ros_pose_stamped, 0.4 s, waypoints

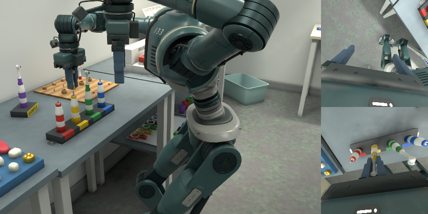R 418 -19 971, 0 0 -100, -51 -86 0, 13. L 233 345 1138, 0 0 -100, 0 -100 0, 110. Base. Camera 199 1117 1381, -7 -91 -40, -100 8 1
right_pose: {position: {x: 0.4175, y: -0.0191, z: 0.9710}, orientation: {x: 0.964, y: -0.265, z: 0.001, w: 0.001}}
right_gripper: {position: 0.0133}
left_pose: {position: {x: 0.2335, y: 0.3450, z: 1.1380}, orientation: {x: -1.000, y: 0.000, z: 0.000, w: 0.000}}
left_gripper: {position: 0.1100}
base: {forward: 0.0000, left: 0.0000, turn_left: 0.000}

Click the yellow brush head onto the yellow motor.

right_pose: {position: {x: 0.4173, y: -0.0205, z: 0.9641}, orientation: {x: 0.964, y: -0.264, z: 0.001, w: 0.001}}
right_gripper: {position: 0.0003}
left_pose: {position: {x: 0.2334, y: 0.3452, z: 1.1379}, orientation: {x: -1.000, y: 0.000, z: 0.000, w: 0.000}}
base: {forward: -0.0001, left: 0.0000, turn_left: 0.000}
